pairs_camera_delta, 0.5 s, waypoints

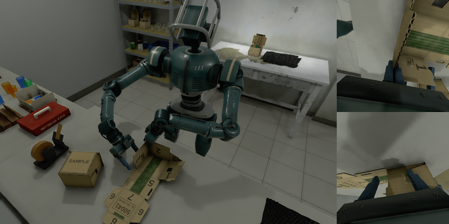R -162 234 907, 55 80 24, 45 -53 72, 78. L -91 160 941, -30 64 70, -48 53 -70, 3. Base. Camera 782, 0 -79 -62

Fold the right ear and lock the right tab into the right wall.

R: position x=+4 y=+4 z=-4 rotation rx=+0.7 ry=-0.2 rz=-2.3 grip=+3 | L: position x=-9 y=+2 z=+4 rotation rx=+1.6 ry=+0.2 rz=+2.5 grip=-3 | base forward=+0 left=+0 turn_left=+0.0
